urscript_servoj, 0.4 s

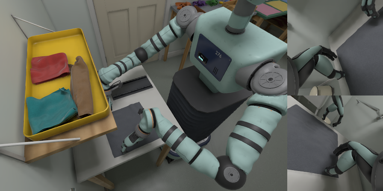R joints 53 21 -25 73 85 -88 -10, 575 -63 42, -2 1 -100, 38 92 0, 50, tips 13 8 104, 18 70 105, 4 70 105. L joints 60 43 -63 104 59 -102 113, 531 131 40, -1 4 -100, -98 -18 0, 50, tips 13 -8 105, 18 -71 105, 3 -71 105. Torso joints 226. Base. Camera 583 335 709, -26 -53 -80, -91 41 3
servoj([0.9165, 0.3684, -0.4415, 1.2684, 1.4913, -1.5278, -0.1796]) # right
rq_move(98) # right
set_thumb([0.013, 0.008, 0.104]) # right
set_index([0.018, 0.070, 0.105]) # right
set_middle([0.004, 0.070, 0.105]) # right
servoj([1.0525, 0.7446, -1.1053, 1.8166, 1.0373, -1.7825, 1.9755]) # left
rq_move(98) # left
set_thumb([0.013, -0.008, 0.105]) # left
set_index([0.018, -0.071, 0.105]) # left
set_middle([0.003, -0.071, 0.105]) # left
set_torso([0.226])
set_base([0.000, 0.000, 0.0000])

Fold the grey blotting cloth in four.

servoj([0.8103, 0.4029, -0.4655, 1.4988, 1.2742, -1.4843, 0.1928]) # right
rq_move(97) # right
set_index([0.017, 0.070, 0.105]) # right
servoj([1.0381, 0.7634, -1.1028, 1.8572, 1.0289, -1.7602, 1.9605]) # left
rq_move(97) # left
set_index([0.018, -0.070, 0.105]) # left
set_base([0.000, 0.000, -0.0001])
